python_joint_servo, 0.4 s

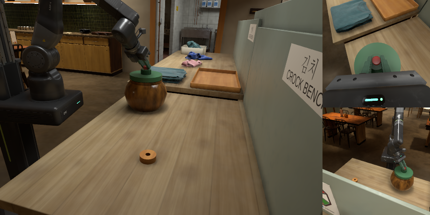R joints -9 23 101 56 40 89, 501 150 222, 34 59 -73, 87 -50 1, 24. Torso joints 443. Camera 661 -886 435, -7 92 -39, 100 9 4
arm.servo_j([-0.154, 0.410, 1.768, 0.973, 0.691, 1.551])
arm.gripper.move(0.024)
torso.move(0.443)

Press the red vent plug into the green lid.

arm.servo_j([-0.152, 0.409, 1.771, 0.981, 0.687, 1.538])
arm.gripper.move(0.044)
